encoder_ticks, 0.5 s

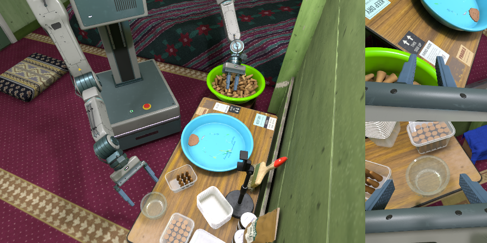R joints 22 -7 69 20 -47 145, 744 -101 102, 68 35 -64, 46 -89 0, 110. L joints -41 58 98 -53 20 -68, 359 476 84, 64 -42 -64, -31 -91 29, 32. Torso joints 419. Camera 1168 -71 927, -62 20 -76, 36 93 -5
2299,1972,2833,2279,1513,3693,110,1581,2709,3161,1444,2274,1275,32,419

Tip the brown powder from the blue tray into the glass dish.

2299,1972,2833,2279,1513,3693,110,1658,2613,3201,1002,2279,1913,32,419
